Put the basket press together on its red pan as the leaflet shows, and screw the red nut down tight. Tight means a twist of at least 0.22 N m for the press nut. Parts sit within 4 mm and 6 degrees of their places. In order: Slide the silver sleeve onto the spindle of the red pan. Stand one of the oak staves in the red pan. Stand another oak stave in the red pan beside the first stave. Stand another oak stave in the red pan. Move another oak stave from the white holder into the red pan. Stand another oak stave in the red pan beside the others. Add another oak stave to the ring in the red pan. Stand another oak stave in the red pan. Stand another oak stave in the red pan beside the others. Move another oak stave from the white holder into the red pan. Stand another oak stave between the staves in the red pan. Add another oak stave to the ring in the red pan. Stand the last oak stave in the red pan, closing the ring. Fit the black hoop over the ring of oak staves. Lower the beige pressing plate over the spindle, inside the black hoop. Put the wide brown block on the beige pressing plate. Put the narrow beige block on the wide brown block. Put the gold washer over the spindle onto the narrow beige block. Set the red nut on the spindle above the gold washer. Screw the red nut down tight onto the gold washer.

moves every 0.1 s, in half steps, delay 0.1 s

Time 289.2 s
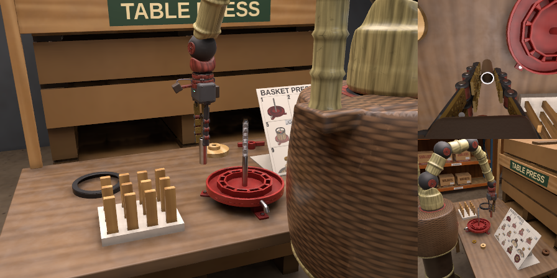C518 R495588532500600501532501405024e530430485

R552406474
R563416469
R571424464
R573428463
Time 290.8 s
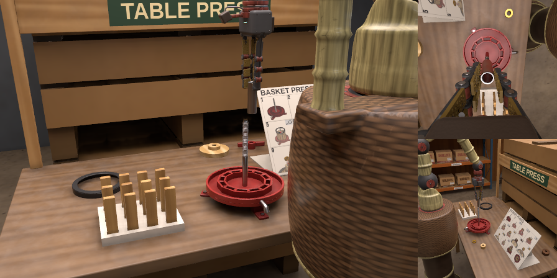C518 R527544501500600500532500405024e561391448

R477506492
R479510491499500498500
R490512494
R497512499498500501500
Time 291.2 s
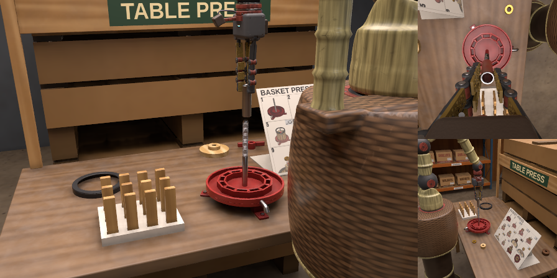C518 R523547500501600499532499405024e558392450

R502514499
R504518500
R503526498501500502500
R502544499
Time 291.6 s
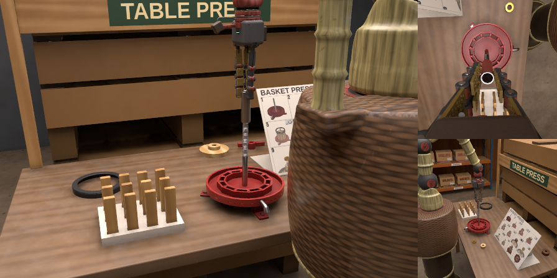C518 R523552500500600499532499405024e556395453

R502564499
R503578498
R502582499
R503584498
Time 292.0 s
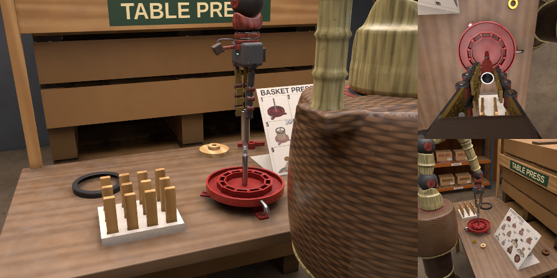C518 R523568500501600499531498405024e549404464

R503582498
R502582496
R502582496
R503572498
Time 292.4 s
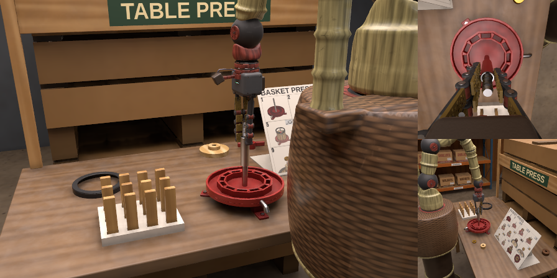C518 R523587500501600499531498405024e541418474

R502558499
R503540498
R503524498
R503510498
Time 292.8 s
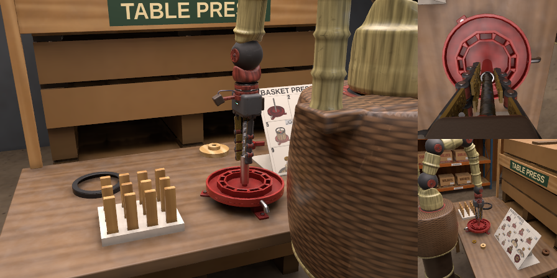C518 R523597500500600499532499405024e538426479

hold
R502496499
hold
R502496499500500500531
hold
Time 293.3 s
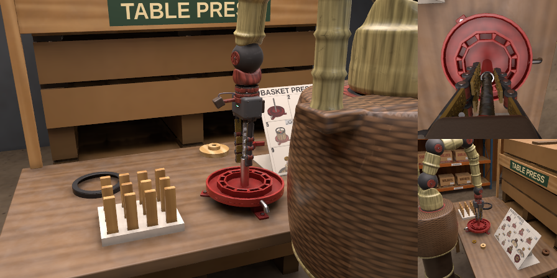C518 R523597500500600499531499405024e538426479

hold
hold
hold
hold
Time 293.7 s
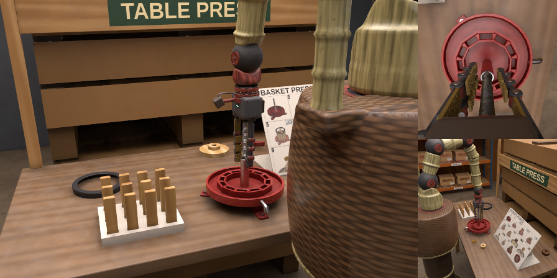C518 R523597500500600499532499405045e538426479

hold
hold
hold
hold
R489478497
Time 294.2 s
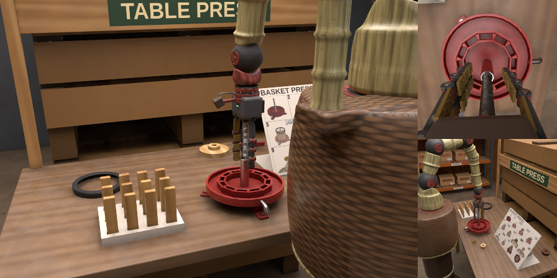C518 R523597500500600499532499405055e538426479

R473462493500500500475
R441460486
R416472479
R399482477
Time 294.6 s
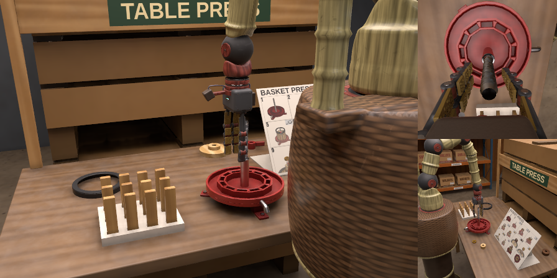C518 R512591497501600500531499405051e532422473

R396488479
R397490478
R399490477
R399490477
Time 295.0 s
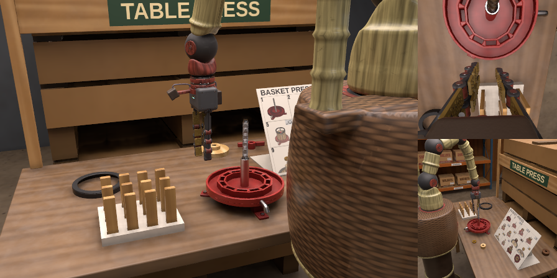C518 R489589493501600500532499405030e521424466

R401492476
R405494479502500503500
R416498482
R439506487
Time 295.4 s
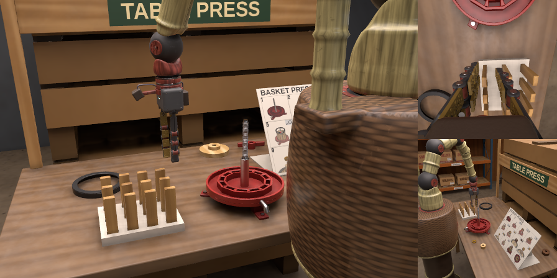C518 R469589489501600501532500405030e512427461

R463510491
R486506496
hold
hold
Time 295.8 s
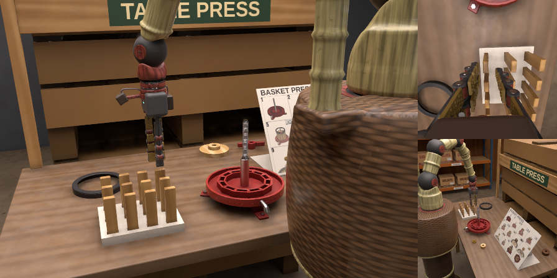C518 R463591488500600500532500405030e509430460

R503496498
R502500499
R503512501
R504526502
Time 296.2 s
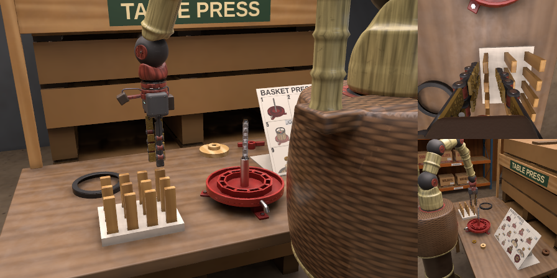C518 R463592488500600500532500405030e508431461

R506536503
R506540503500502500470
R505532501
R504522500
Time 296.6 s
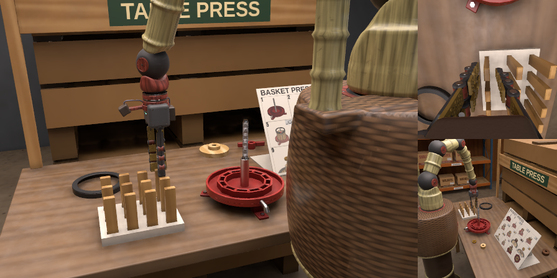C518 R464600489501600500531500405030e505437463

R503508501
hold
hold
hold
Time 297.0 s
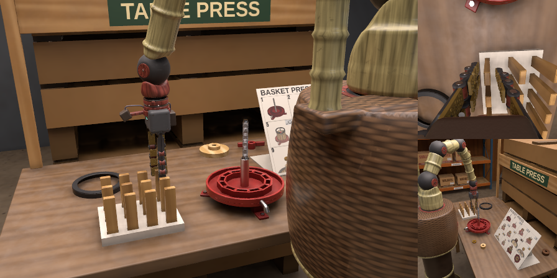C518 R464602489500600500531500405030e505439464

hold
hold
hold
hold
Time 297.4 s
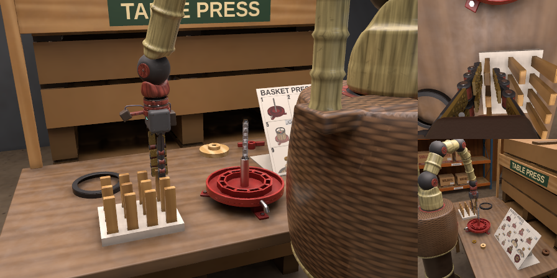C518 R464602489500600500531500405012e505439464

hold
hold
hold
hold
R503474498
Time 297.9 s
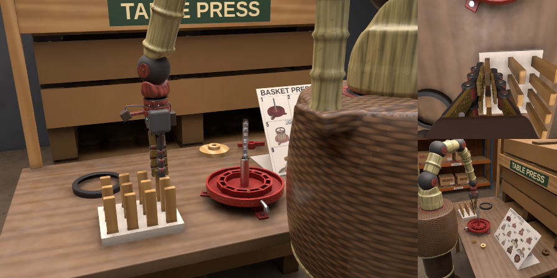C518 R464602489500600500531500405010e505439463

R508448502
R525424511
R549418520
R572434532
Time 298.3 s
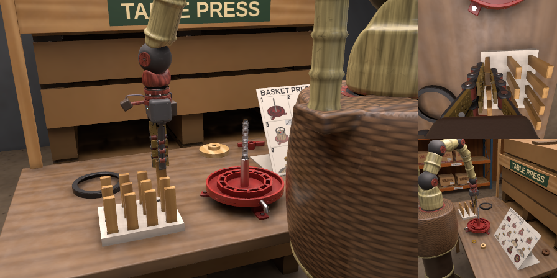C518 R467591490500600501531501405010e513427462

R588460541
R596482546
R595490549
R597492548
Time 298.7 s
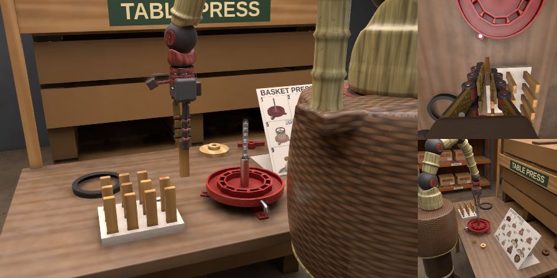C518 R485584499499600500531500405010e525421468

R599494544
R598494543
R594496543
R579498537
